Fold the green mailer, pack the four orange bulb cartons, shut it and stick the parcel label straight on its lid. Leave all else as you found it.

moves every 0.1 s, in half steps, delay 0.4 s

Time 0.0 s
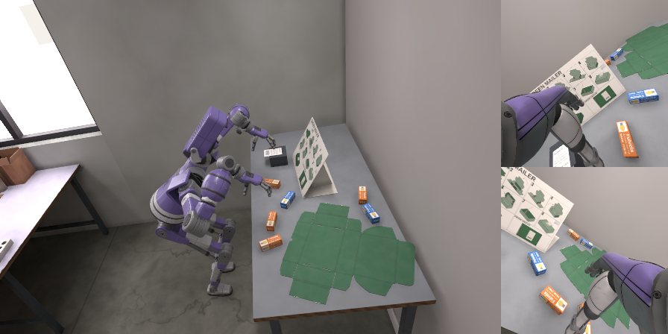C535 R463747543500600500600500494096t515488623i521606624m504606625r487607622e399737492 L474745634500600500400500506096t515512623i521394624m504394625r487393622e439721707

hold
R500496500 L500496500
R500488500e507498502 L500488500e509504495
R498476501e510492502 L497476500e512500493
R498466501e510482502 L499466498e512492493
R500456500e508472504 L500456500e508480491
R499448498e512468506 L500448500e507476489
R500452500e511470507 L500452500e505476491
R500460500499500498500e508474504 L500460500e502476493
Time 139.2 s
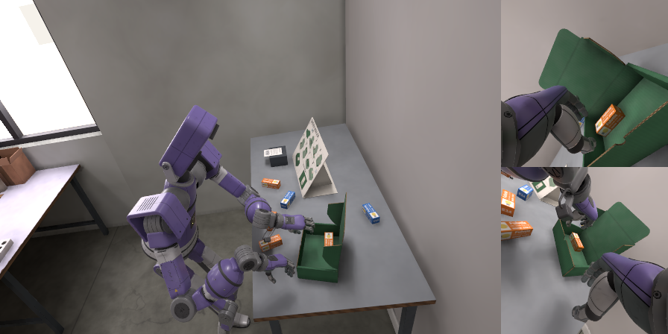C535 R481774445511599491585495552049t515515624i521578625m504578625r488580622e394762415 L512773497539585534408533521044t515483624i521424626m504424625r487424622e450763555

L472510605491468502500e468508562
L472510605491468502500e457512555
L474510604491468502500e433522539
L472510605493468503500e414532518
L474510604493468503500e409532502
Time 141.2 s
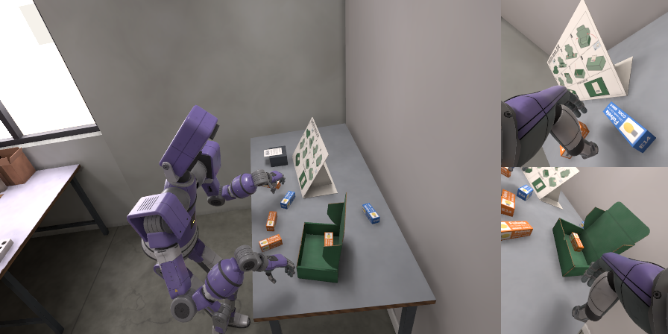C535 R481774445511599492585495552049t515515624i521578625m504578625r488580622e394762415 L486783595496596526437518425061t515491624i521415626m504415625r487415622e404772578

L482506566494482499500e500494513
L488504546497488500500
L493502526499492498500
L498500510
hold
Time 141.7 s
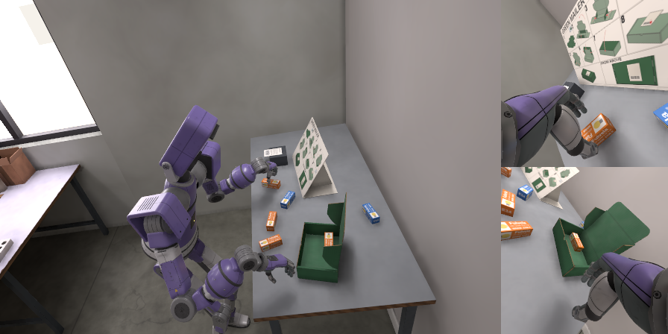C535 R481774445512599491585494552049t515515624i521578625m504578625r488580622e394762415 L479785619492598516456511411061t515491624i521415626m504415625r487415622e403770583

L500500500
hold
hold
L499520496500502500500
L498540494500504500500
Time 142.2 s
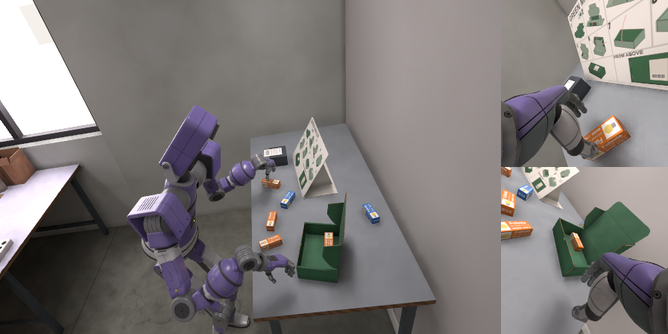C535 R481774445511599491585495552049t515515624i521578625m504578625r488580622e394762415 L478785624492599515460511409061t515491624i521415626m504415625r487415622e403770584

L498554494500506500500
L499552496500504500500
L500544497
L499534498
L500518500
hold
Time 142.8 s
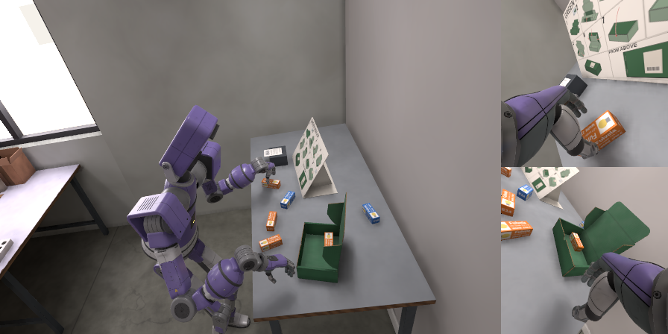C535 R481774445511599491585495552049t515515624i521578625m504578625r488580622e394762415 L477793623492598515458510410061t515491624i521415626m504415625r487415622e399771581

hold
hold
hold
Lt500496500i500502500m500503500r500503500
Lt500490500i500508500m500509500r500508500
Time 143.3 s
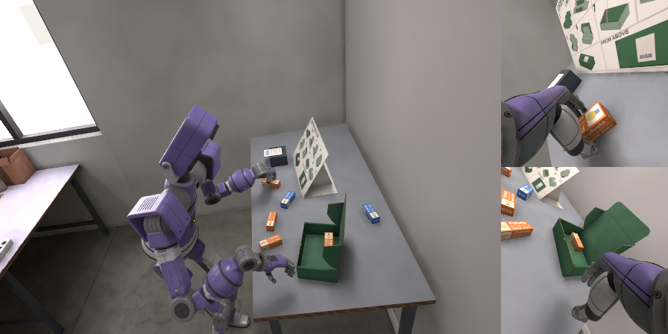C535 R481774445511599491585495552049t515515624i521578625m504578625r488580622e394762415 L477799623492598515457510410061t515491624i521415626m504415625r487415622e398771580

Lt500487500i500511500m500512500r500512500
Lt500489500i500512500m500512500r500512500
Lt500490500i500511500r500511500
Lt500498500i500506500m500506500r500505500
Lt500499499i499501499m501501499r501501500
Lt501494498i499503499m501501499r501501500
L500496500t501490498
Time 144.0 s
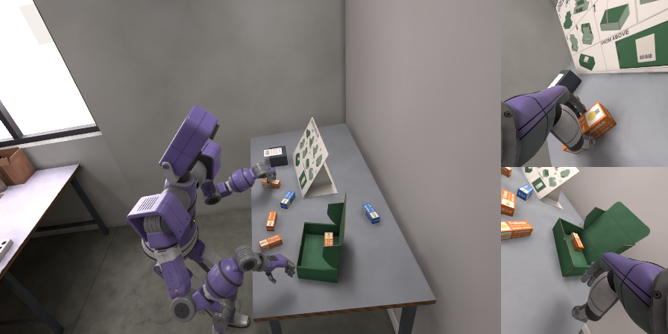C535 R481774445511599491585495552049t515515624i521578625m504578625r488580622e394762415 L477799623492598515457510410035t515479625i521429626m504429626r487429622e398771580

L500472500
L500444497500502500500t500491499i500505499m500503500r500502499
L508424478500506500500i500506499e520492522
L519420454500514503500
L531444424500522503500r500501500
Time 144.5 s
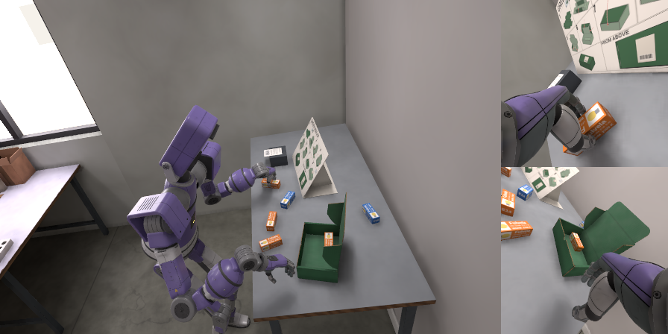C535 R481774445511599491585495552049t515515624i521578625m504578625r488580622e394762415 L477797623492598515457510410034t516478624i521429626m504429625r488430622e398771580

L539474402500530503500
L541494392497532503500
L543496388497532503500
L544496387497532503500e537506483
L543494388497534503500
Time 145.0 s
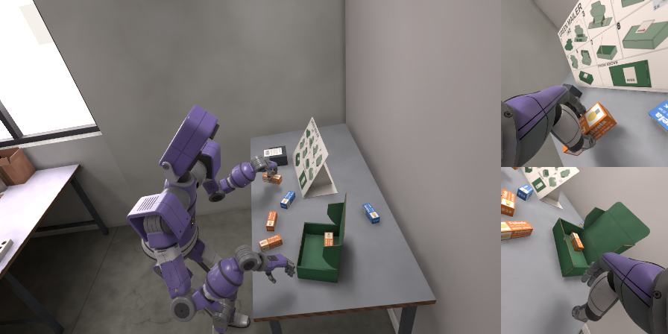C535 R481774445511599491585495552049t515515624i521578625m504578625r488580622e394762415 L483782609493598517444510417034t516479624i521430626m504430626r488430622e405770582

L541488389497532503500
L538480392498530501500
L538474392498528501500
L537468390498528501500
L537466393497526503500
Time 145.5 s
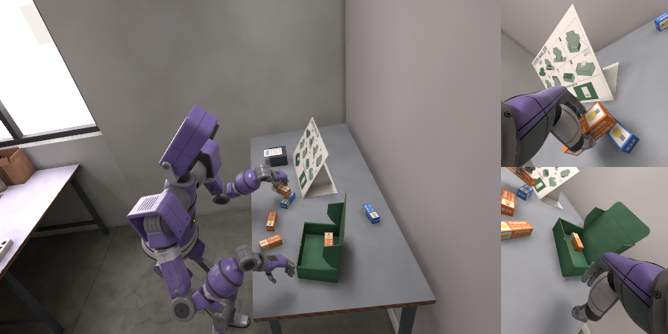C535 R481774445511599491585495552049t515515624i521578625m504578625r488580622e394762415 L494781580495598517423507437034t516479624i521430626m504430626r488430622e415772577

L535466394497526503500
L537466393497526503500t499491498
L537466390498526501500
L537468393500526503500e562478447
L535472391498528501500
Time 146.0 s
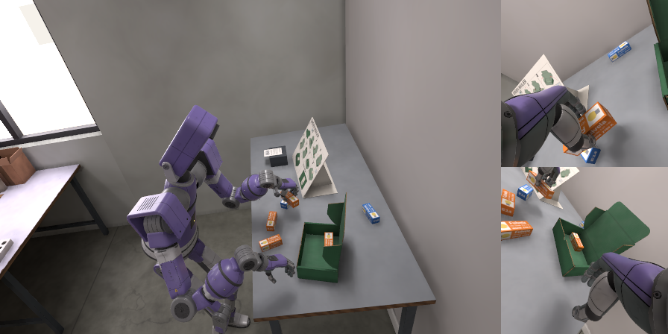C535 R481774445511599491585495552049t515515624i521578625m504578625r488580622e394762415 L503773552498599517410505457034t516479624i521430626m504430626r488430622e431771565

L533490395497534503500
L532510399497540503500
L529526406497542503500
L527534413497542503500e521486501
L524538421497538503500e532480523
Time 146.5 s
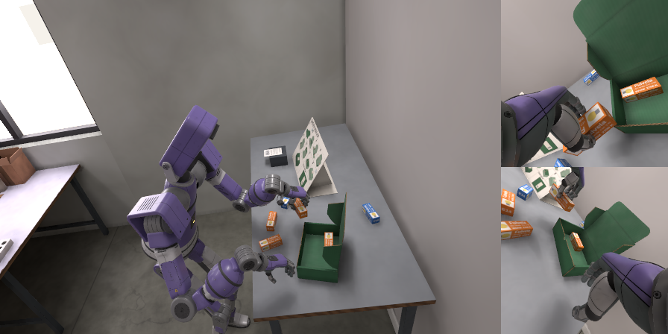C535 R481774445511599491585495552049t515515624i521578625m504578625r488580622e394762415 L512766525500599516402503481034t515479624i521430626m504430626r488430622e445766551

L524534434497534503500e537476529
L517526448497526503500e532478523
L512518464496518501500e525482518
L506510482497510500500e517486517
L502506493e511490514
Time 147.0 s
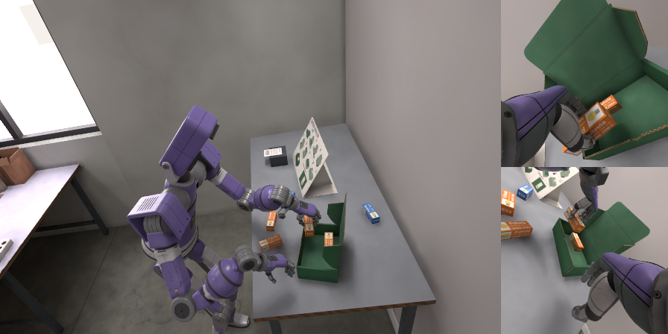C535 R481774445511599491585495552049t515515624i521578625m504578625r488580622e394762415 L519774503502599515401500515034t515479624i521430626m504430626r488430622e452762550

hold
hold
hold
L508520509500504500500
L514542520
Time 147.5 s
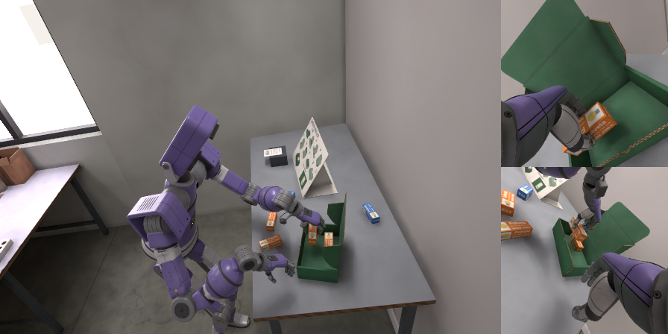C535 R481774445511599491585495552049t515515624i521578625m504578625r488580622e394762415 L521776498503599514403500524034t515479624i521430626m504430626r488430622e456758554

L511560527500504500500
L507566525
L504568515
L502564506
L500552500
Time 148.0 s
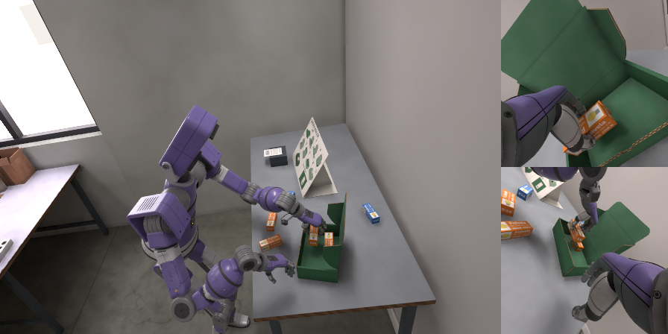C535 R481774445511599491585495552049t515515624i521578625m504578625r488580622e394762415 L523783501504599514403500526034t515479624i521430626m504430626r488430622e454760557

L500534500
L497516500
L496514501500500503500
hold
hold
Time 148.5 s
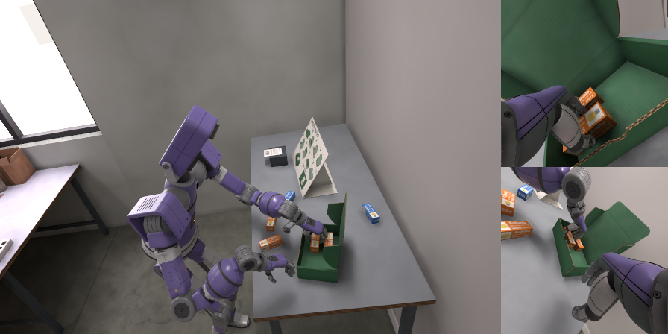C535 R481774445512599491585495552049t515515624i521578625m504578625r488580622e394762415 L524796503505599513403501526034t515479624i521430626m504430625r488430622e449763559

hold
hold
Lt500496500i500502500m500501500
Lt500501500i500501500m500501500r500501500
Li500499500m500499500r500499500
Lt500501500i500498500m500498500r500498500
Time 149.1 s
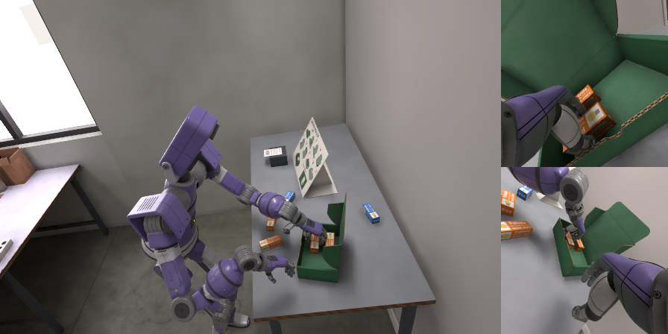C535 R481774445511599491585495552049t515515624i521578625m504578625r488580622e394762415 L523798503504599513403500526034t515479624i521430626m504430626r488430622e449763559

Lt500501500i500497500m500497500r500497500
Lt500502500i500497500m500497500r500496500
Lt500503500i500497500m500497500
Lt500501500
Lr500499500
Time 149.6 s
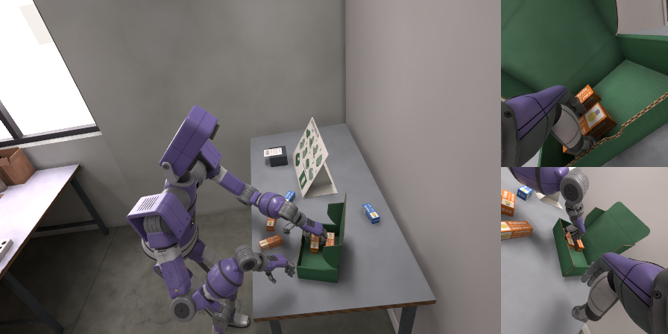C535 R481774445511599491585495552049t515515624i521578625m504578625r488580622e394762415 L523798503504599513403500526038t515481624i521428626m504428626r488428622e449763559

Li500499500m500498500r500498500
L502486499
L499458496
L495428491500502500500
L487406484498506501500
L471412487497514503500
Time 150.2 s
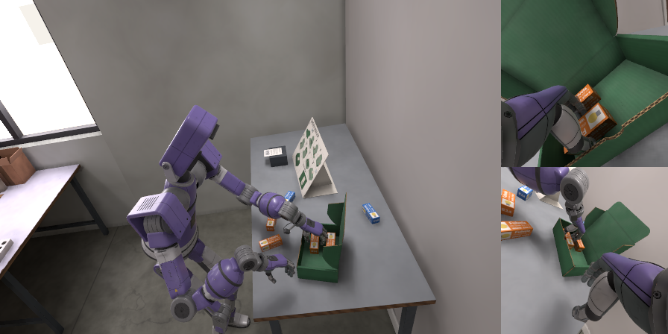C535 R481774445511599491585495552049t515515624i521578625m504578625r488580622e394762415 L523798503503599513403500526043t515483624i521425626m504424626r488424622e449763559

L453440497493526503500e502494532
L439470508489534506500
L436482513488538507500
L435492515488538507500
L435500515488538507500
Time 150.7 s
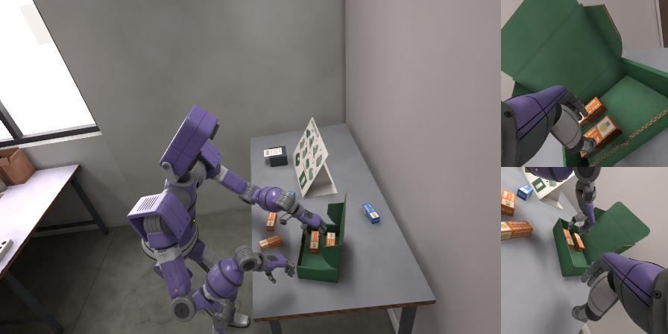C535 R481774444511599492585495552049t515515624i521578625m504578625r488580622e394762415 L519779500504599511406500533044t515483624i521424626m504424626r488423622e453760560

L431508517488540507500
L430514518488540507500
L430518518489538506500
L430520518489538506500
L433520519488538507500
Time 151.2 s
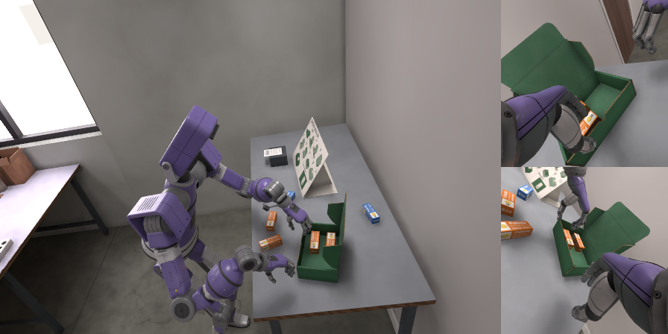C535 R481774445511599492585495552049t515515624i521578625m504578625r488580622e394762415 L502776503501600500422500562044t515483624i521424626m504424626r488423622e445762575

L434522520488538507500
L436522519488536507500
L441520517489532506500
L452518514491528505500
L465514511494522505500
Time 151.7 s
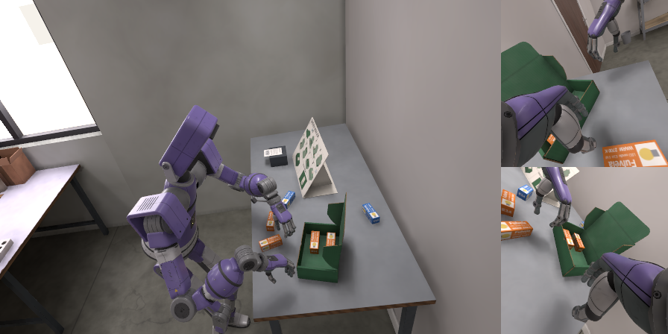C535 R481774445511599492585495552049t515515624i521578625m504578625r488580622e394762415 L484780507494599491448505585044t515483624i521424626m504424626r488423622e434760591

L479508506495512504500
L490506503498506501500
hold
hold
L500500500
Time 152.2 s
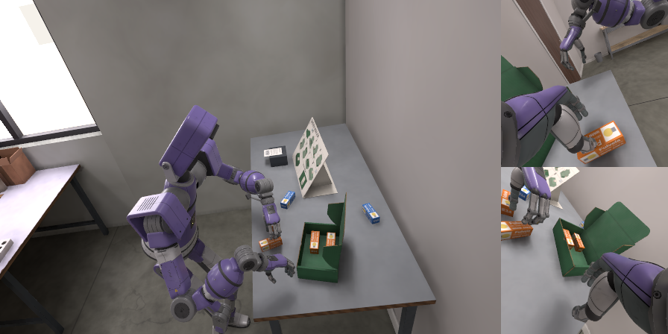C535 R481774445511599492585495552049t515515624i521578625m504578625r488580622e394762415 L471785511487598485470510595044t515483624i521424626m504424626r488423622e428757598

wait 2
L502520499t500505500i500495500m500495500r500495500
L503540497t500508500i500491500m500492500r500491500
L503552497500498500500
L502554499m500496499
L502544499
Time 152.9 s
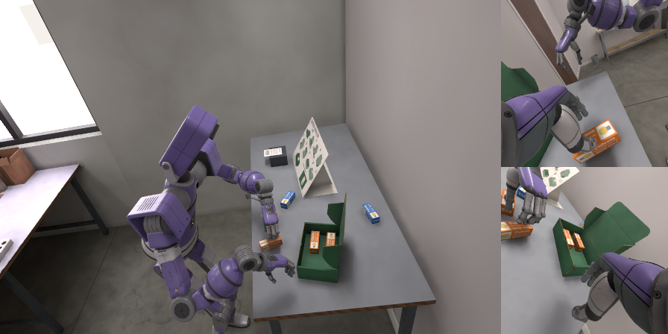C535 R481774445511599491585495552049t515515624i521578625m504578625r488580622e394762415 L470786511486598485471510595046t515484624i521423626m504422626r488422622e428757598

L500534500
L500518500
hold
hold
hold
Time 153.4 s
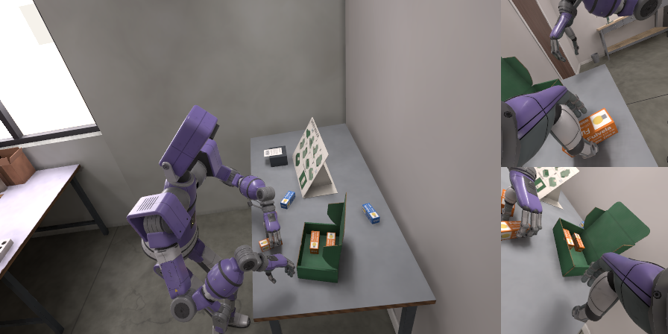C535 R481774445511599491585495552049t515515624i521578625m504578625r488580622e394762415 L471798511486598485470510595060t515490624i521415626m504415625r487415622e425760597

hold
hold
L502498499
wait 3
Lt500494500i500504500m500505500r500505500
Lt500488500i500510500m500511500r500511500
Lt500488500i500511500m500512500r500512500
Lt500489500i500512500m500512500r500512500
Lt500500499i500502499m500499500r500506500
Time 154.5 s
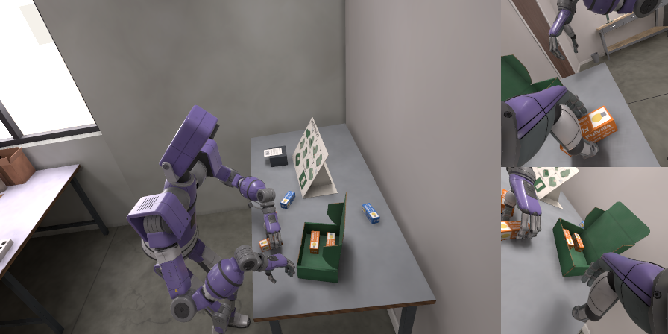C535 R481774445511599491585495552049t515515624i521578625m504578625r488580622e394762415 L471799510487598485470510595060t515490624i521416626m504415625r487415622e424760597

Lt501496499i500503499m500500499r500504500
Lt501492498i500504499m500500499r500502499
Lt501492499r500503499
L500486500t500493499i500505499m500502500
L500462500i500506499m500502500r500502500
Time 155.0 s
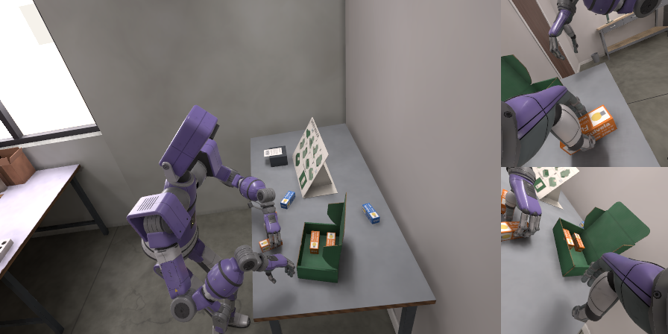C535 R481774445511599491585495552049t515515624i521578625m504578625r488580622e394762415 L471799510487598485470510595038t515480624i521428625m504427625r487430622e424760597

L507436497500496500500t500493499e517494499
L516416492500492500500e528496493
L535416479497484497500r500502499
L553436467496472495500t499492499
L568456457495464497500
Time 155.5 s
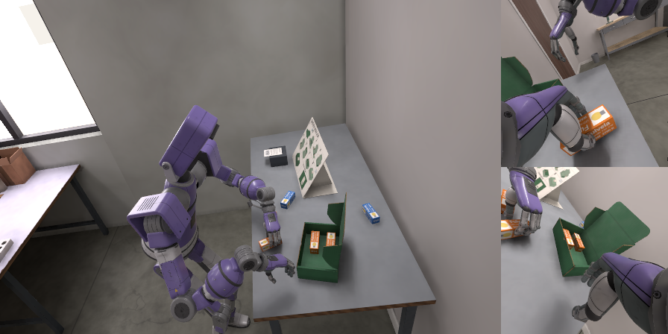C535 R481774445511599491585495552049t515515624i521578625m504578625r488580622e394762415 L471794510487598485470510595035t516478624i521429625m504429625r487431622e426759597

L573468456495462497500
L574472455495464494500
L573476456495464494500
L573478456495462494500
L573482456496462495500
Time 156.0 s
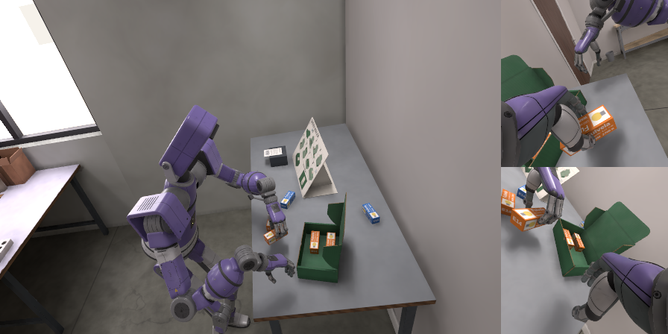C535 R481774445511599491585495552049t515515624i521578625m504578625r488580622e394762415 L483777503493598480451514586034t515478624i521429625m504429625r487431621e436762587

L573488456495462494500
L573494453495462494500
L571504455495462494500
L571512455497464493500
L568518457498464494500e521494444
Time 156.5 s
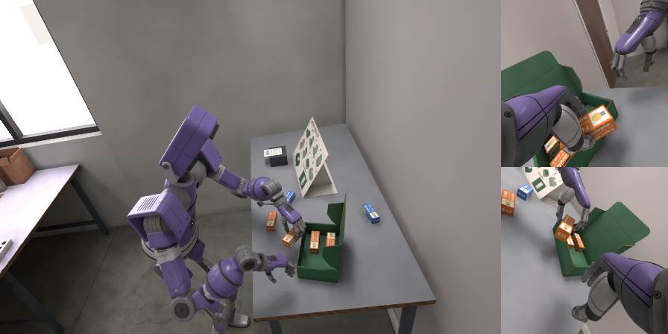C535 R481774445511599491585495552049t515515624i521578625m504578625r488580622e394762415 L502772492504597476427519565034t515478624i521429625m504429625r487431621e443765570

L564518461498468494500t501492498r501501500e532484463
L552516468496474495500e534480478
L538512477496480495500e527480489
L524508485497486497500e522482495
L513506494e515488503
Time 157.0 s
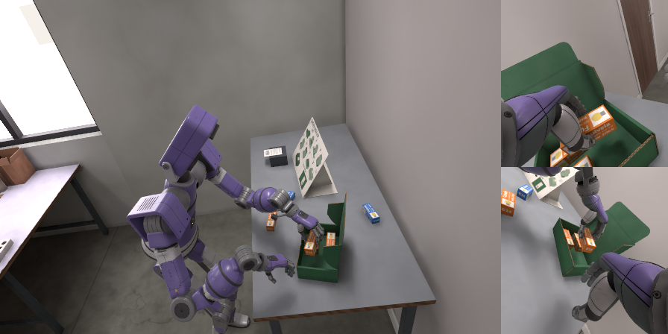C535 R481774445511599491585495552049t515515624i521578625m504578625r488580622e394762415 L521773480516596476411524537034t515478624i521429625m504429625r487431621e449764554

L504504499500498500500e509494505
Le504498505
hold
hold
hold
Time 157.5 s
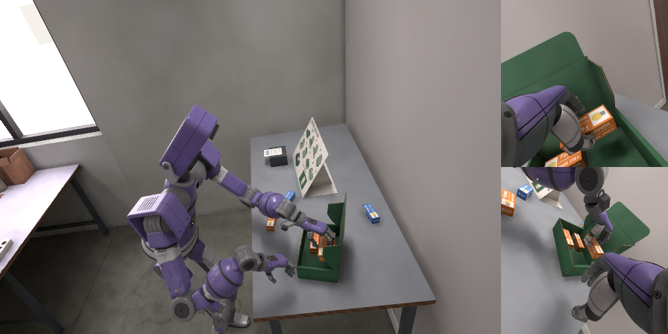C535 R481774445511599491585495552049t515515624i521578625m504578625r488580622e394762415 L529776476521595476407527525034t515478624i521429625m504429625r488430622e454760552

hold
L504522492
L506542482e502498496
L506556472e506494492
L507552471e503496485
L504554476e495504481
